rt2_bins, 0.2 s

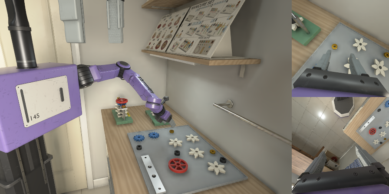R 509 -165 581, 0 0 -100, 0 100 0, 94. L 465 505 108, 29 58 -76, 89 -45 -1, 58. Base. Camera 702 -416 572, -37 88 -30, 92 39 1

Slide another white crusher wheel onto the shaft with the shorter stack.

0 128 128 128 128 128 128 0 144 102 112 128 128 137 98 128 128 128
